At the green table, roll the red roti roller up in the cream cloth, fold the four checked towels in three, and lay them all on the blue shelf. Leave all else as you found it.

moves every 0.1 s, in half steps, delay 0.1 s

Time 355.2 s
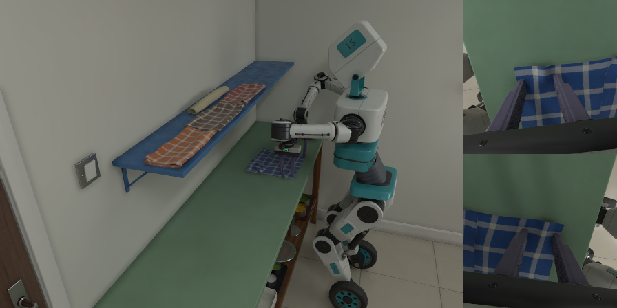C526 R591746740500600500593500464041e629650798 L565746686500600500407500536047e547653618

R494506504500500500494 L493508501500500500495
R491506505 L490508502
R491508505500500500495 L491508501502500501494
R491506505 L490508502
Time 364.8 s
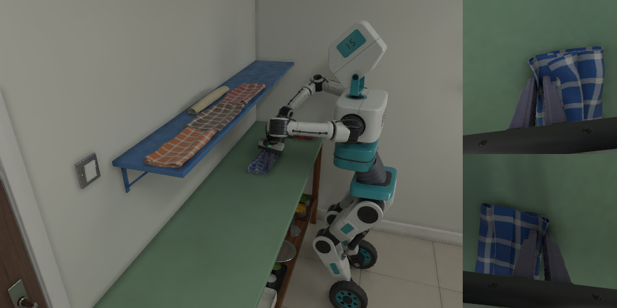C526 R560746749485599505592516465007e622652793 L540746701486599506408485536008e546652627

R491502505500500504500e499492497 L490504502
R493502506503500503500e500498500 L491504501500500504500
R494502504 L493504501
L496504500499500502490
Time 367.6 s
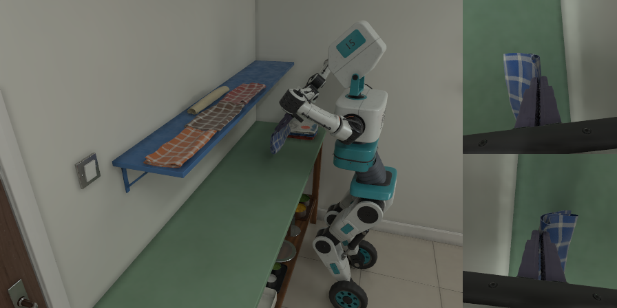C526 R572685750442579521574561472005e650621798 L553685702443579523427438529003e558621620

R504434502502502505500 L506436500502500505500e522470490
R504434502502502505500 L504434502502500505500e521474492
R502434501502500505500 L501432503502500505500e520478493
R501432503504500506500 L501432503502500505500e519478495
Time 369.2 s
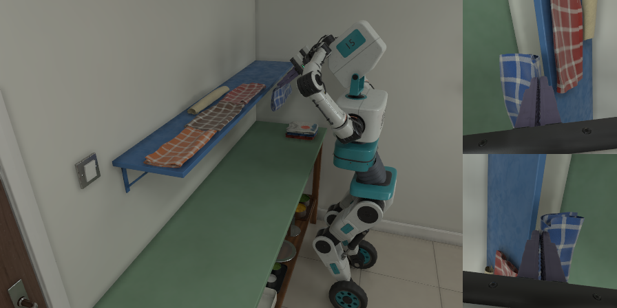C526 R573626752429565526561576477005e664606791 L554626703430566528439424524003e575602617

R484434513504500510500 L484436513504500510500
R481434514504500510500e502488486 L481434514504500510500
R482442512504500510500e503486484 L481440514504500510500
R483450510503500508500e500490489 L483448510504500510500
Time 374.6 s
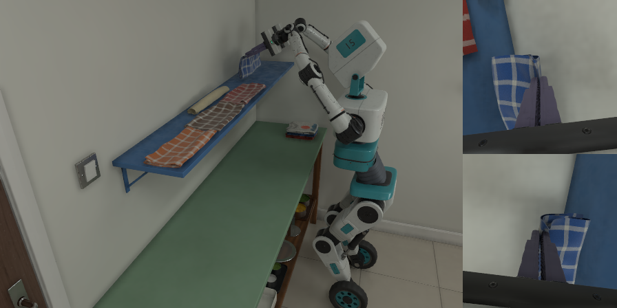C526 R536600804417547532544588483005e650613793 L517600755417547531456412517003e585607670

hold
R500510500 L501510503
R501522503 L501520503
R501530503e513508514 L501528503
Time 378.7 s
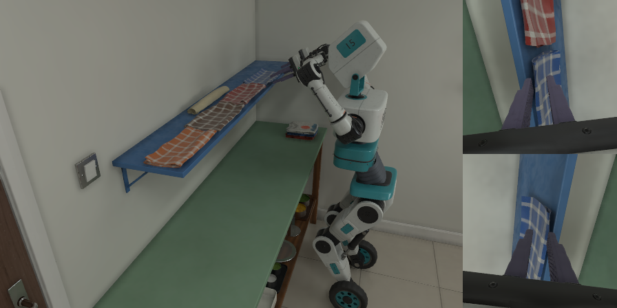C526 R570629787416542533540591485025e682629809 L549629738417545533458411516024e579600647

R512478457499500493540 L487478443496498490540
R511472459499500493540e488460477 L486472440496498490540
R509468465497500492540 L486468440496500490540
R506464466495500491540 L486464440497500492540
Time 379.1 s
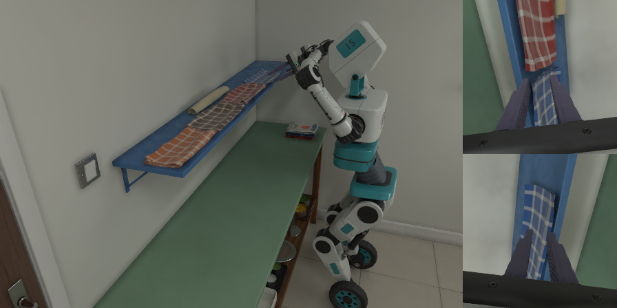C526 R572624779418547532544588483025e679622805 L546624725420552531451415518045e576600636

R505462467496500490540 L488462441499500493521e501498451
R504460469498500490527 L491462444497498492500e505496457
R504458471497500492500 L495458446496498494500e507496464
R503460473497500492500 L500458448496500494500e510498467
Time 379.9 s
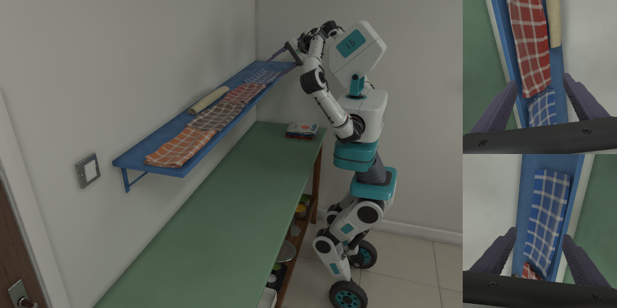C526 R573607766425559529555581479077e670607793 L545607702426561529443421522077e578600618

R500486496498500499500 L509486484
R499494497 L505494493
hold
R500500500
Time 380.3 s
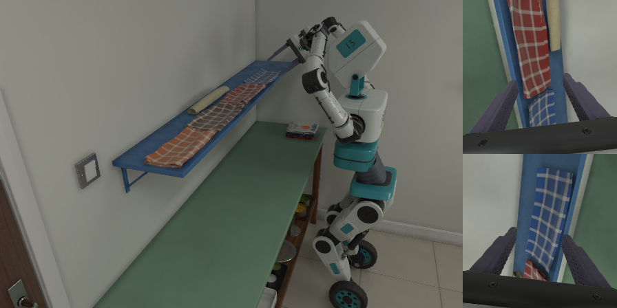C526 R573604765425560529556580478077e668605791 L547604699426561529443421522077e579599617

hold
hold
hold
hold
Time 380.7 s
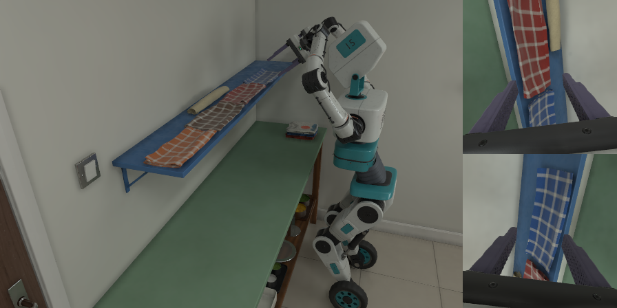C526 R573604765425560529556580478077e668605791 L547604699426561529443421522077e579599617

hold
hold
hold
hold
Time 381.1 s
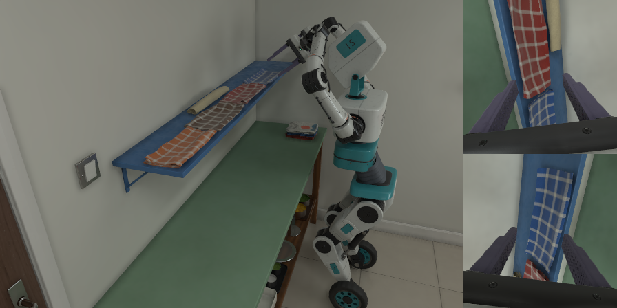C526 R573604765425560529556580478077e668605791 L547604699426561529443421522077e579599617

done
